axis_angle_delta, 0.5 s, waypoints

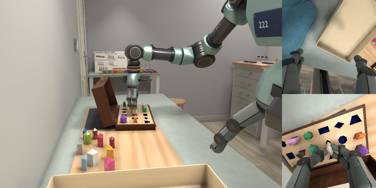R 427 -480 80, 0 1 -100, 37 93 1, 4, tips 0 -10 145, 12 12 147, -12 11 147. L 363 281 189, 0 -26 -97, 50 -84 22, 126, tips 0 75 145, 12 -74 147, -12 -74 147. Base. Camera 566 505 348, -17 -96 -21, -99 17 0

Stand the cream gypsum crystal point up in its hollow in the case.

right position: 0.0 -0.2 -2.2; rotation: 0.94 -0.33 0.00 2.7; gripper: 0.0; thumb: 0.0 1.0 -0.5; index: 0.0 -0.9 -0.3; middle: 0.0 -0.6 -0.3
left position: -0.1 0.0 0.0; rotation: 0.52 0.84 -0.13 0.3
base: 0.0 -0.1 0.0
